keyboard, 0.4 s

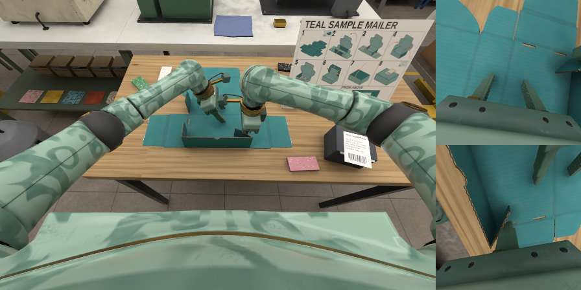R 94 482 312, -1 100 0, 1 0 100, 0. L 18 519 423, 48 88 0, 0 0 -100, 59. Base. Head 0 62. Camera 1387, 0 88 47, 100 0 0

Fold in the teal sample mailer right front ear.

R> a22 f10 s24
